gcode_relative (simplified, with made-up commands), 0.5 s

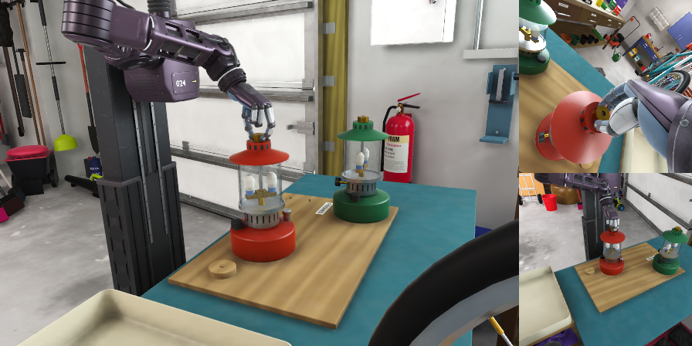R 443 -176 1110, -1 1 -100, 100 -2 -1, 19, tips 11 23 104, 20 56 106, 4 55 105, -8 34 49, -18 34 44. Base. Camera 870 -968 1281, -46 84 -28, 88 47 -4

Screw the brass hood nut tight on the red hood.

G91 G1 X0.0 Y0.1 Z0.0 A-0.2 B-0.1 C-12.6 S4.8
M100 (ring) 0.0 1.0 -1.6
